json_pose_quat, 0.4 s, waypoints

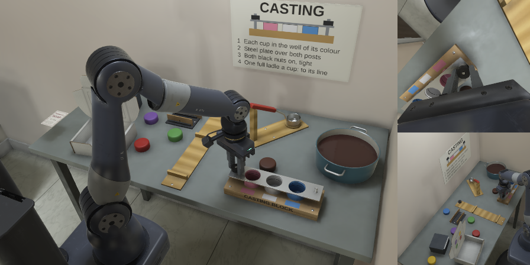R 370 -239 69, 0 0 -100, 43 90 0, 28. Base. Camera -336 -528 824, 68 39 -62, 42 -90 -10
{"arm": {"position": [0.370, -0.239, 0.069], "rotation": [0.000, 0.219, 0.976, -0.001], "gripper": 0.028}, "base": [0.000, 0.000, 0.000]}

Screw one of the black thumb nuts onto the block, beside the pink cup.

{"arm": {"position": [0.370, -0.240, 0.068], "gripper": 0.043}}
